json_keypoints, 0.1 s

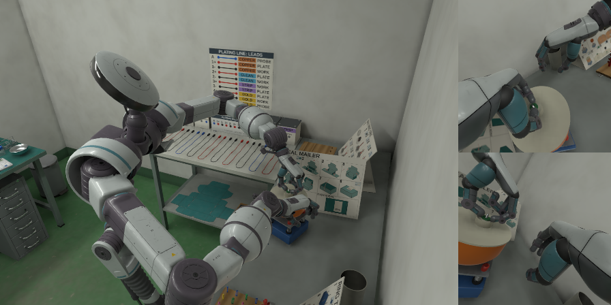R 700 70 223, 33 24 -91, 74 53 41, 44, tips 21 26 153, 34 90 155, 9 91 155. L 632 226 231, -8 -18 -98, -91 42 -1, 6, tips 24 -39 133, 27 -74 136, 9 -56 78. Base. Camera 648 -963 1127, -20 84 -51, 98 21 -3
{"right": {"points": [660.1, 41.2, 332.1, 676.2, 53.2, 209.5, 723.8, 87.6, 236.0], "thumb": [21.0, 25.7, 153.2], "index": [34.1, 90.4, 154.6], "middle": [9.3, 90.6, 154.6]}, "left": {"points": [640.7, 247.7, 348.8, 619.9, 231.5, 231.0, 643.2, 220.9, 231.2], "thumb": [24.2, -39.0, 133.5], "index": [26.6, -73.5, 136.4], "middle": [9.0, -56.4, 77.8]}, "base": [0.0, 0.0, 0.000]}

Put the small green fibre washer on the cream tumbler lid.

{"right": {"points": [660.7, 41.1, 332.1, 676.6, 53.1, 209.4, 724.4, 87.5, 236.0], "thumb": [21.1, 25.5, 153.3], "index": [34.2, 90.9, 154.6], "middle": [9.3, 91.0, 154.6]}, "left": {"points": [640.7, 247.7, 348.8, 620.0, 231.5, 231.0, 643.1, 220.9, 231.1], "thumb": [24.2, -38.0, 133.5], "index": [27.1, -74.0, 136.4], "middle": [9.0, -56.3, 77.5]}, "base": [0.0, 0.1, 0.000]}
